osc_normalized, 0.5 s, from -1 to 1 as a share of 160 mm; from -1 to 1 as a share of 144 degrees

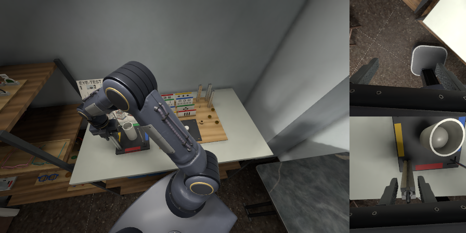R 494 -36 994, -1 0 -100, -52 -85 1, 38. L 423 332 1173, 0 0 -100, 0 -100 0, 110. Base. Head -42 52. Camera 29 -49 1601, 45 -41 -79, -67 -74 0

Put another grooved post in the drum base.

[-0.003, -0.032, 0.405, 0.000, 0.000, 0.000, 0.31, 0.000, 0.000, 0.000, 0.000, 0.000, 0.000, -1.00, 0.000, 0.000, 0.000, 0.000, 0.000]
